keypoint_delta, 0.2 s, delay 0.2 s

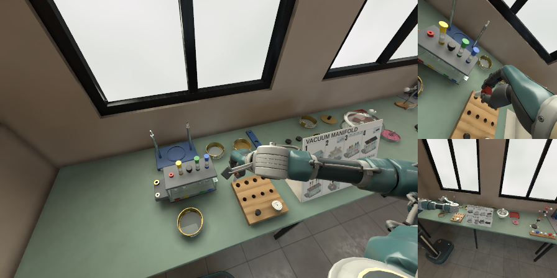R 100 496 308, 0 100 -1, -29 1 96, 8, tips 16 35 124, 23 56 125, 6 58 125, -9 41 57, -21 41 52. Base. Head -12 46. Camera 703, 0 72 69, 100 0 0

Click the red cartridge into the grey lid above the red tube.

R409451513497499505501500490t500515495i499493497m500491496r499503499l500501499 B500500500
